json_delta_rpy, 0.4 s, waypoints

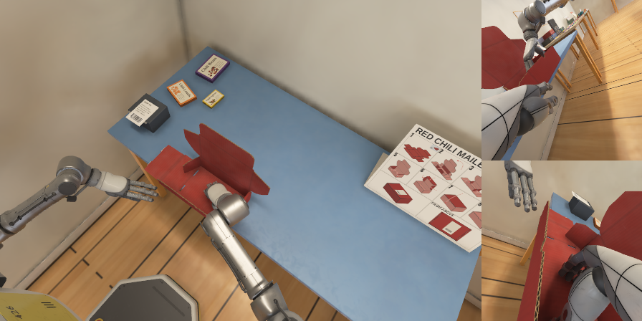R 593 -5 820, -1 -3 -100, 38 92 -3, 73, tips 11 6 134, 25 95 136, 7 95 135, -11 97 131. L 418 281 786, 9 -15 -99, -52 84 -17, 40, tips 30 -104 101, 29 -155 105, 5 -165 110, -19 -157 105. Base. Camera 367 -247 1828, 38 25 -89, 60 -80 3

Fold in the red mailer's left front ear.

{"right": {"position": {"x": -1.5, "y": -1.1, "z": -12.0}, "rotation": {"roll": -2.1, "pitch": 1.1, "yaw": -0.1}, "grip": 0.78, "thumb": {"thumb_x": -0.2, "thumb_y": 0.0, "thumb_z": 0.0}, "index": {"index_x": 0.9, "index_y": 5.6, "index_z": 0.0}, "middle": {"middle_x": -1.1, "middle_y": 9.4, "middle_z": 1.1}, "ring": {"ring_x": 0.0, "ring_y": 0.1, "ring_z": 0.0}}, "left": {"position": {"x": 35.7, "y": 1.4, "z": 5.9}, "rotation": {"roll": 2.5, "pitch": 1.1, "yaw": -4.1}, "grip": 0.39, "thumb": {"thumb_x": 0.2, "thumb_y": 0.1, "thumb_z": 0.1}, "index": {"index_x": 0.2, "index_y": -0.1, "index_z": -0.3}, "middle": {"middle_x": -0.3, "middle_y": 0.5, "middle_z": 0.3}, "ring": {"ring_x": 0.0, "ring_y": -0.1, "ring_z": -0.1}}}
